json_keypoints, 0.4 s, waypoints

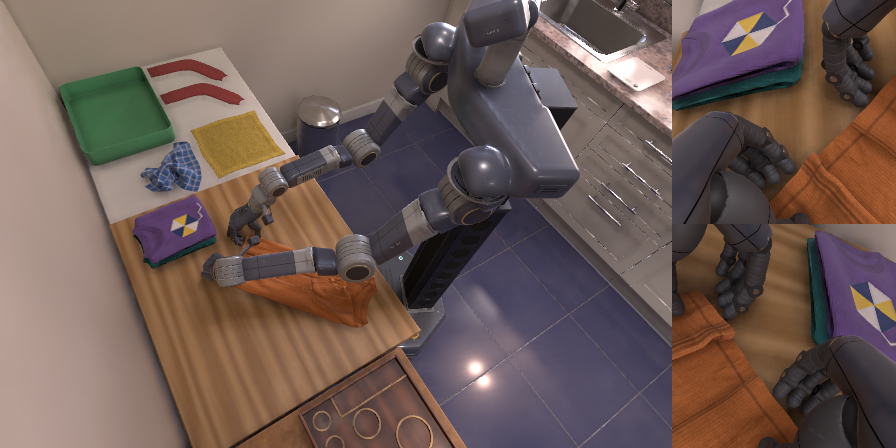R 584 45 819, -13 16 -98, 99 11 -12, 34, tips 14 22 124, 21 71 125, 4 71 125, -13 72 122, -27 74 109. L 633 162 819, -20 -6 -98, -76 64 12, 34, tips 15 -22 124, 21 -71 126, 4 -71 125, -13 -72 121, -28 -73 109. Base. Camera 466 710 1945, -12 -54 -84, -99 7 10
{"right": {"points": [600.4, 26.8, 936.3, 557.6, 42.5, 822.0, 611.2, 48.4, 815.7], "thumb": [14.5, 22.0, 124.1], "index": [21.1, 71.1, 125.2], "middle": [4.1, 71.4, 124.9], "ring": [-12.6, 71.9, 121.6], "little": [-27.5, 73.8, 109.5]}, "left": {"points": [657.3, 169.3, 936.6, 612.4, 179.3, 822.5, 653.6, 145.0, 816.1], "thumb": [14.6, -22.1, 124.2], "index": [21.2, -71.3, 125.8], "middle": [3.8, -70.9, 125.2], "ring": [-12.7, -72.0, 121.4], "little": [-27.6, -73.5, 109.1]}, "base": [0.0, 0.0, 0.000]}

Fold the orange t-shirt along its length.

{"right": {"points": [600.7, 27.1, 930.1, 556.7, 42.5, 816.1, 610.6, 48.4, 809.3], "thumb": [14.5, 22.7, 124.2], "index": [21.0, 70.9, 125.2], "middle": [4.1, 71.6, 125.0], "ring": [-12.5, 72.0, 121.6], "little": [-27.4, 73.9, 109.5]}, "left": {"points": [657.1, 168.0, 930.9, 612.0, 178.9, 817.0, 653.5, 144.4, 810.2], "thumb": [14.7, -21.9, 124.3], "index": [21.1, -71.4, 125.7], "middle": [3.8, -71.0, 125.2], "ring": [-12.7, -72.1, 121.4], "little": [-27.5, -73.7, 109.1]}, "base": [0.1, 0.0, 0.000]}
